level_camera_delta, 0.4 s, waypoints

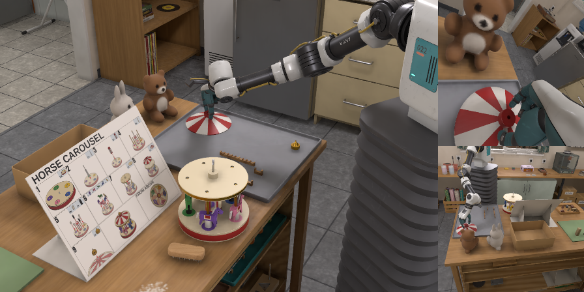R -40 1005 1809, 0 100 0, -28 0 96, 29, tips 15 17 124, 15 77 126, 6 43 74, -9 40 66, -21 39 59. Base. Camera 1860, 0 54 84, 100 0 0

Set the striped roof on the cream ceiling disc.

R501503501500500500499t500500500m500500500r500500500l501500500 B500500500
